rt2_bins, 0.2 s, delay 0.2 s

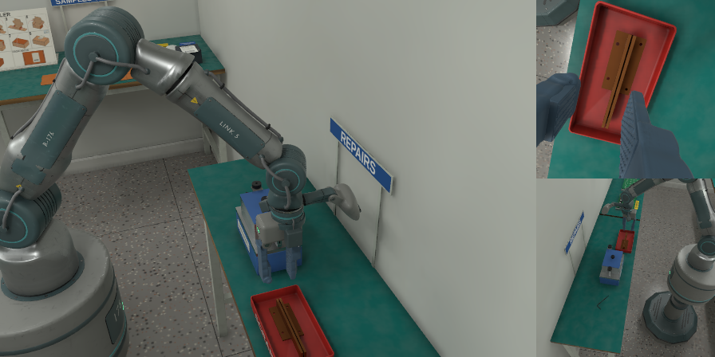R 559 -99 161, 0 0 -100, 98 18 0, 40. Base. Camera 438 -901 898, 9 84 -53, 99 -13 -3

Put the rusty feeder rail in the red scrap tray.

1 128 128 128 128 128 128 143 128 128 128
